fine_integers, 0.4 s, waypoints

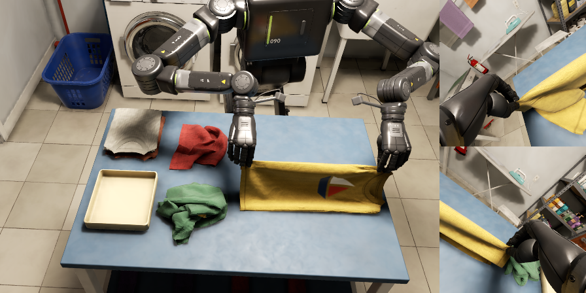R 506 -226 144, 20 -4 -98, 96 -20 20, 0, tips 17 39 125, 22 52 126, 3 48 125, -12 47 121, -28 49 110. L 587 154 143, 19 -4 -98, -96 20 -20, 0, tips 15 -37 125, 21 -51 126, 5 -51 125, -13 -47 122, -28 -49 109. Base. Camera 1259 -447 1034, -67 13 -73, 17 99 2
50629,-22628,14388,23137,18746,1906,0,1657,3904,12468,2203,5180,12614,330,4772,12484,-1225,4665,12140,-2757,4894,10951,58652,15406,14318,-18928,23380,-2300,0,1501,-3688,12456,2134,-5119,12564,504,-5117,12539,-1264,-4684,12181,-2758,-4909,10937,0,0,0

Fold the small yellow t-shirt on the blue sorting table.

47805,-21995,11284,22968,18591,2169,0,2216,8486,9578,1730,2211,10990,500,3636,11837,-1223,4748,12189,-2793,4978,10946,55891,16045,11299,-18707,23252,-2637,0,2163,-8272,9624,1888,-2547,11147,499,-3762,11762,-1264,-4677,12181,-2751,-4905,10937,0,0,0
